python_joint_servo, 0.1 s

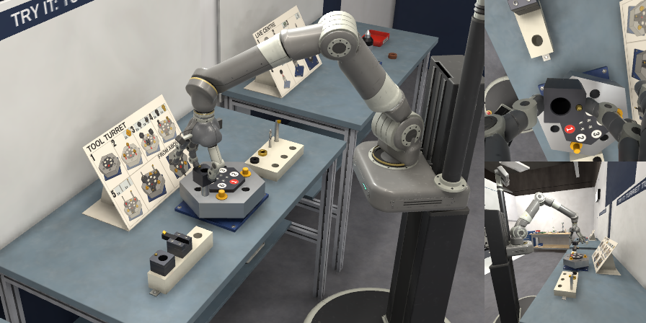R joints -22 31 -32 96 -1 67 20, 632 -30 1025, 3 -2 -100, 58 -81 3, 48, tips 0 -38 176, 30 99 175, 0 33 178, -30 95 176. Torso joints 772. Base. Camera 699 1713 2133, -9 -84 -53, -99 10 1
arm.servo_j([-0.381, 0.541, -0.562, 1.668, -0.010, 1.167, 0.350])
arm.gripper.move(0.048)
arm.move_thumb(0.000, -0.038, 0.176)
arm.move_index(0.030, 0.099, 0.175)
arm.move_middle(0.000, 0.033, 0.178)
arm.move_ring(-0.030, 0.095, 0.176)
torso.move(0.772)
base.move(0.000, 0.000, 0.000)

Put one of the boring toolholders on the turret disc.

arm.servo_j([-0.339, 0.518, -0.612, 1.702, -0.003, 1.175, 0.404])
arm.gripper.move(0.033)
arm.move_thumb(0.000, -0.017, 0.170)
arm.move_index(0.030, 0.098, 0.175)
arm.move_middle(0.000, 0.003, 0.167)
